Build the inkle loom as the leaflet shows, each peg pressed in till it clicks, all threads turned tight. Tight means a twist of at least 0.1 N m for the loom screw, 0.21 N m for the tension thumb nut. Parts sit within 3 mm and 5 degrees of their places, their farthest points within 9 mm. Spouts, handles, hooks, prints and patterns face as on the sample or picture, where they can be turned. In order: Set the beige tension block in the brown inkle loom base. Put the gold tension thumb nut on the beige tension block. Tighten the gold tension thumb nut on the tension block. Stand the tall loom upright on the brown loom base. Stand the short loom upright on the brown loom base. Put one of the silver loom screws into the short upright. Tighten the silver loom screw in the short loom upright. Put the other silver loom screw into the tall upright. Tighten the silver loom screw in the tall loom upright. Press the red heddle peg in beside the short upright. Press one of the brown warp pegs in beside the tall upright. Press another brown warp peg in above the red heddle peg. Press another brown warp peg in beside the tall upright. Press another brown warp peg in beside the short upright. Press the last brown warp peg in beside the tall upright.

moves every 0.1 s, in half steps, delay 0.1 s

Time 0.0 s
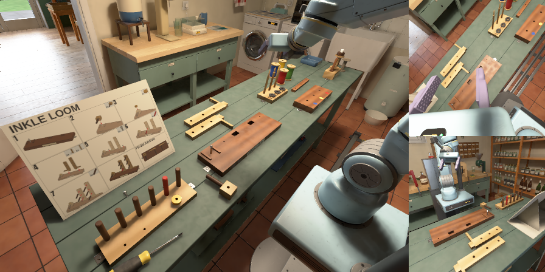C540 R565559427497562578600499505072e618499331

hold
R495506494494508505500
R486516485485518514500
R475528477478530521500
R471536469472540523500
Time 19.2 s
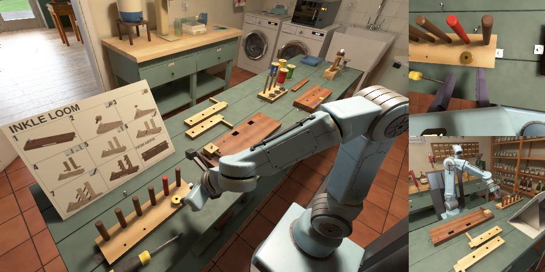C540 R491636341446579529548500588040e590563345

R491514505
R494508505
R497504503
hold
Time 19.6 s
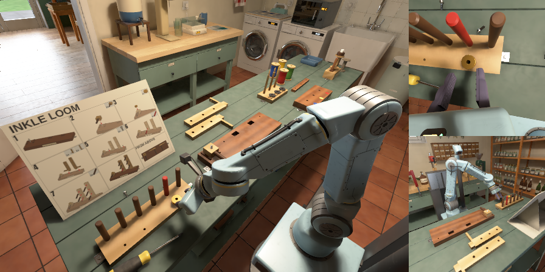C540 R489639342445579529547501588040e588564346

R499502501
hold
hold
hold
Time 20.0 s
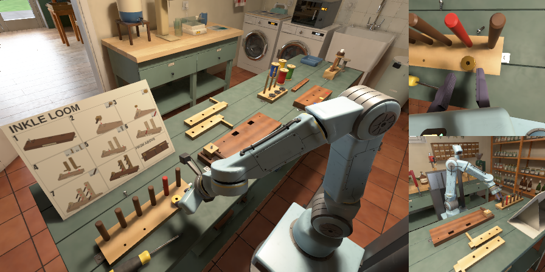C540 R488639342445579529548501588040e588564346

R493510504
R484522509500502500500
R480528511
R481526506
R483522505
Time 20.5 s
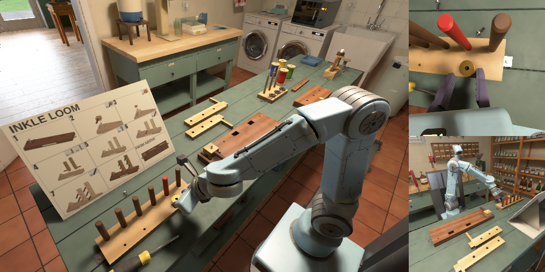C540 R485644344446579529548501588040e582565349

R486516502
R493508498
hold
hold
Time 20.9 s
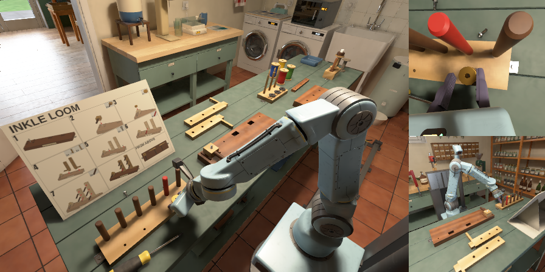C540 R483647344446579529548501588040e579566349

R500500500500500500460
hold
hold
hold
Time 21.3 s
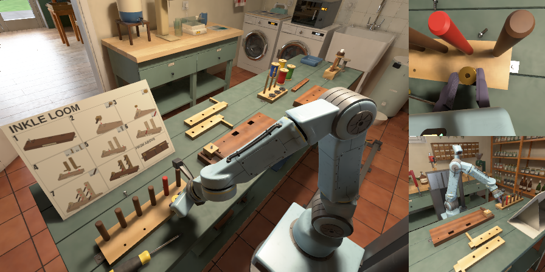C540 R483647344446579529548501588030e579566349

hold
hold
hold
hold
R500488500
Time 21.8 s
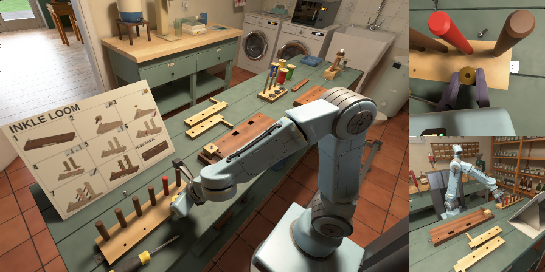C540 R483647344446579529548501588030e579566349

R501474501
R513454505500502500500
R525438512500506500500
R546432528500510500500
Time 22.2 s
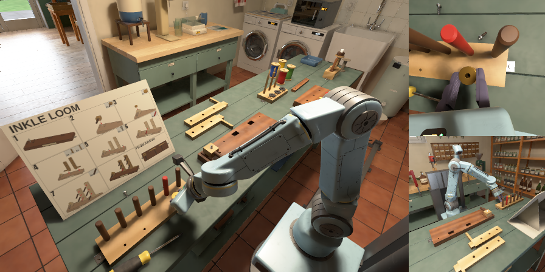C540 R485640345446579530549501587030e586564348

R559434549499512499500
R561444568499512499500
R557454587501512499500
R546464599501510499500
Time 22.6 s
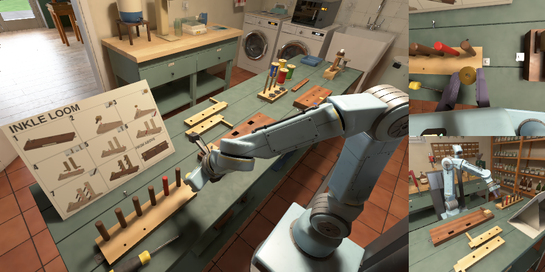C540 R497626357449579534556501583030e602561341

R539472603500510500500
R533480609500512500500
R533488609500512500500
R533506603500512500500
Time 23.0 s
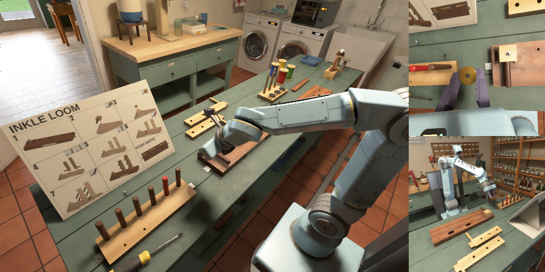C540 R505621380452579538563501578030e606561340

R534520592501512501500
R525534564501510501500
R513540532500506500500
R505536511
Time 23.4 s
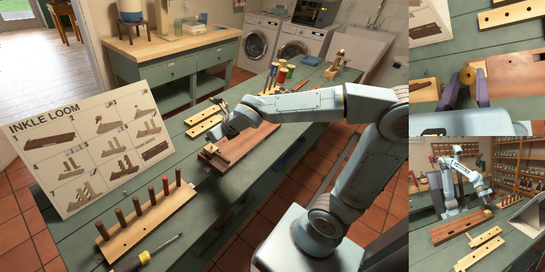C540 R511626397455579542569501573030e605561343

R503524503
R501516499
R499510499
R499506499
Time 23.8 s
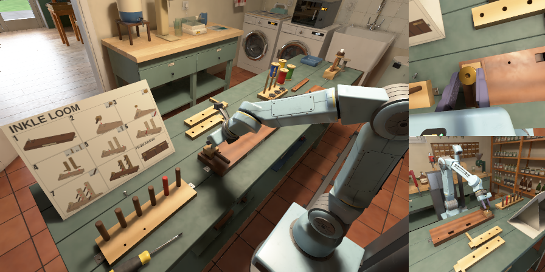C540 R512631398455579542569501572030e604561344

hold
hold
R500500500
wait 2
R501506499501502501500
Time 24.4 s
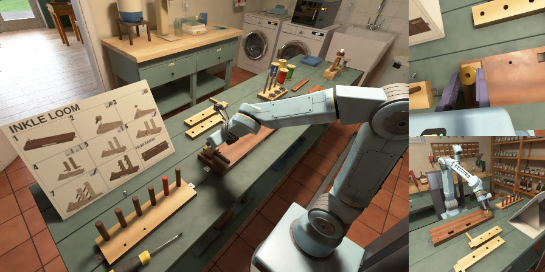C540 R511632398455579542569501572030e603561345

R501512499
R501512499
R500510500
R500508500
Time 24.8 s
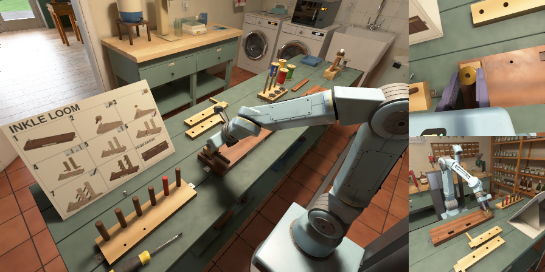C540 R512634397455578543570501572030e603561345

R500508500
R500508500
R500506500
hold
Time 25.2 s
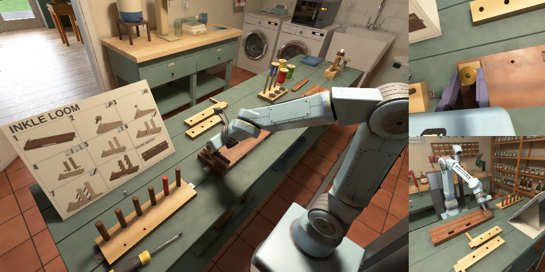C540 R512636397455578543570501572030e602561346

hold
R500500500500500500512
hold
hold
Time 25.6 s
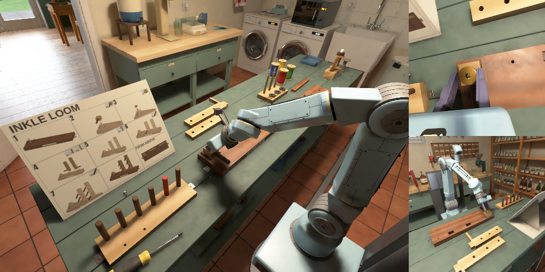C540 R512636397455579543570501572042e602561346

hold
R500500500497504497500
R504500499478518488500
R506500497457530480500
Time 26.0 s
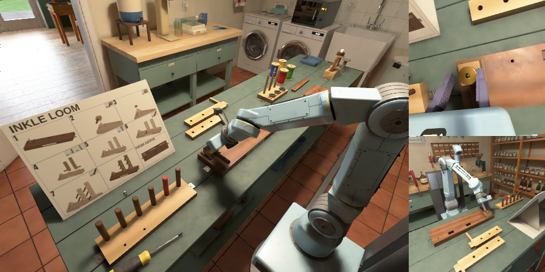C540 R512636397461583540574503567042e601561347

R506500495448538474500
R507500493449542471500
R507500493457538472500
R506500495468530475500
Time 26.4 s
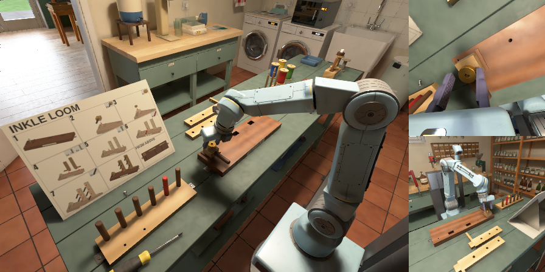C540 R514636396486598514591507541042e592564357

R503498494478522482500
R503498497485516487500
R501498499492510491500
R500500500495506494500
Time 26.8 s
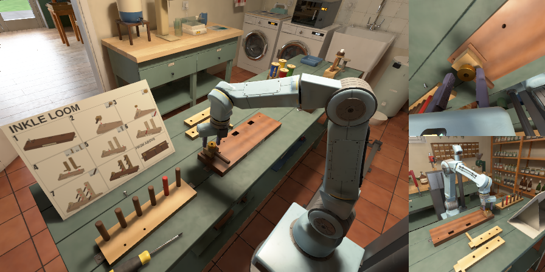C540 R514636395498600502596501529042e588566361

hold
R501502501499502499500
R501500499
hold
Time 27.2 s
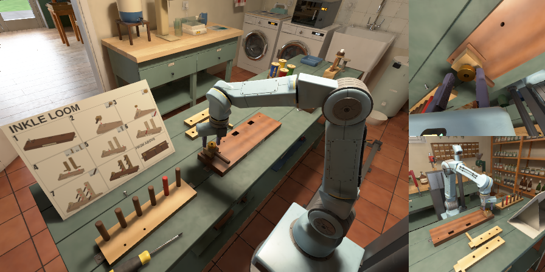C540 R514635395499600501596500527042e587566362

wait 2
R497502500499500499500
R494502500497506497460
R495502494500540497460
R498500489501578499460
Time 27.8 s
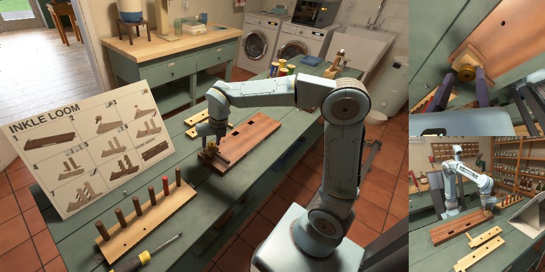C540 R514636395501600500598499522036e586566362

R498500486503596500500
R496498487503596500500
R493498487501598501500
R492498488501600501500
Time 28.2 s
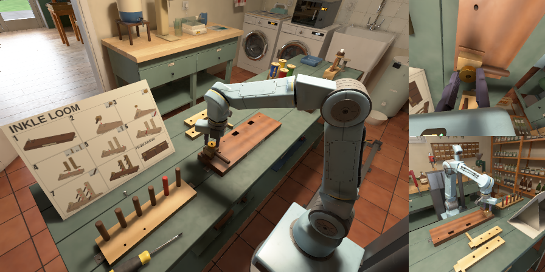C540 R513636393501600500589499455030e585566360

R490498490503600500500
R488498493503600500500
R486498494503600500500
R486498497503600500500
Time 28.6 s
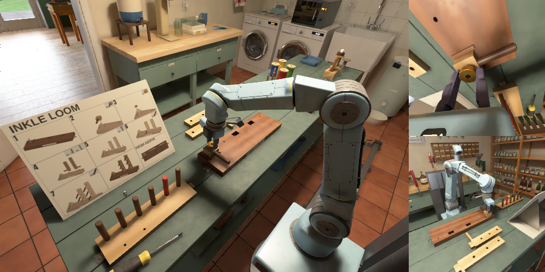C540 R511636391501600500536499407030e583566358

R486500500503602500500
R486500502503604500500
R487500507503602500500
R488500508503604500500
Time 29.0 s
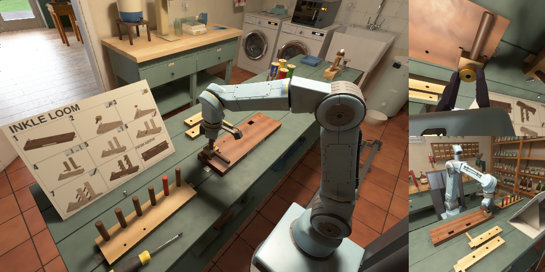C540 R508636391501600499461500408030e580567357

R490500510503604500500
R493500512504606499500
R494498514503608497500
R498498516501608499500
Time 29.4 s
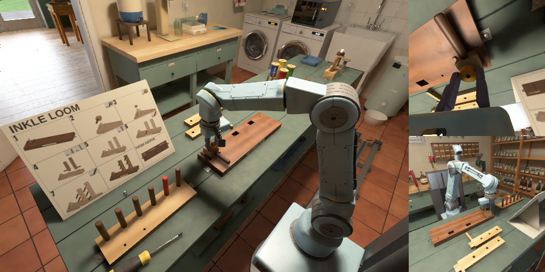C540 R506636393500600500407500462030e577568357

R501498516501608499500
R504498516503606497500
R507498513503608497500
R509498513501606499500
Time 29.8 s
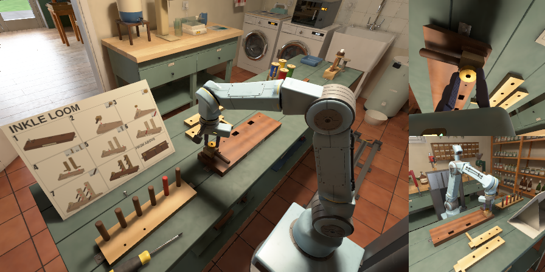C540 R506636396500600500408500540030e575569355

R512498510501608499500
R514498509501606499500
R515498505501610499500
R516498502501606499500
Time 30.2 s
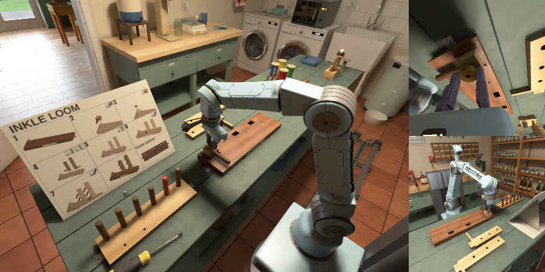C540 R508636398500600499466501594030e575568353

R516498499501602499500
R514498498501588499500
R510498496501560499500
R506498497501534499500
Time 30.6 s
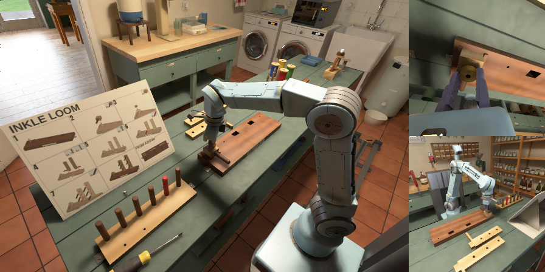C540 R511636398500600499534501594030e576568351

R504498499501514499500
hold
hold
R496500501500456500510
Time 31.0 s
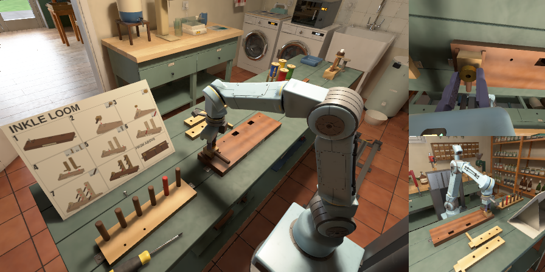C540 R511636398500600500544500590030e576568350

R490500504499414499500
R484500504499396499500
R483502502500392500500
R484500498499392501500
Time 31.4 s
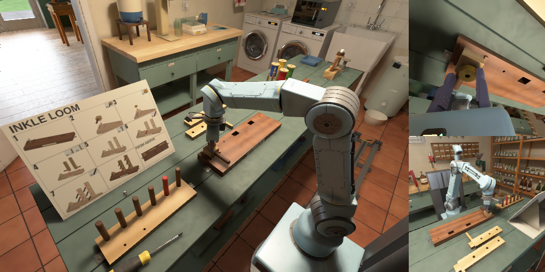C540 R509636398501600500486500599040e575569353

R486500494497392500500
R486500491499394499500
R489500488500394500500
R493500484499392501500
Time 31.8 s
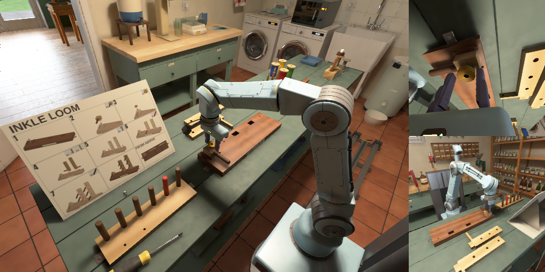C540 R506636397501600500418501558040e574569356

R498500483497394500500
R499500484497392500500
R502500484499392501500
R506500483499392501500
